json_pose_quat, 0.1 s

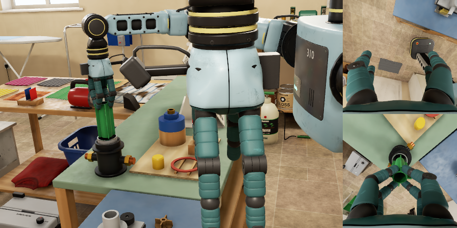R 615 -271 219, 0 1 -100, -48 88 0, 4, tips 19 -10 130, 19 10 130, -19 10 130, -19 -10 130. L 345 453 360, 0 0 -100, 0 -100 0, 112, tips 19 66 131, 19 -66 131, -19 -66 131, -19 66 131. Base. Camera 383 790 548, 3 -94 -33, -100 -1 -5
{"right": {"position": [0.615, -0.271, 0.219], "rotation": [0.003, -0.246, 0.969, 0.002], "gripper": 0.004, "thumb": [0.019, -0.010, 0.130], "index": [0.019, 0.010, 0.130], "middle": [-0.019, 0.010, 0.130], "ring": [-0.019, -0.010, 0.130]}, "left": {"position": [0.345, 0.453, 0.360], "rotation": [0.001, 1.000, 0.000, -0.001], "gripper": 0.112, "thumb": [0.019, 0.066, 0.131], "index": [0.019, -0.066, 0.131], "middle": [-0.019, -0.066, 0.131], "ring": [-0.019, 0.066, 0.131]}, "base": [0.000, 0.000, 0.000]}

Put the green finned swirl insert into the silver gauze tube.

{"right": {"position": [0.614, -0.271, 0.211], "rotation": [0.002, -0.247, 0.969, 0.002], "gripper": 0.000, "thumb": [0.018, -0.001, 0.127], "index": [0.021, -0.004, 0.124], "middle": [-0.017, -0.003, 0.125], "ring": [-0.017, 0.003, 0.124]}}
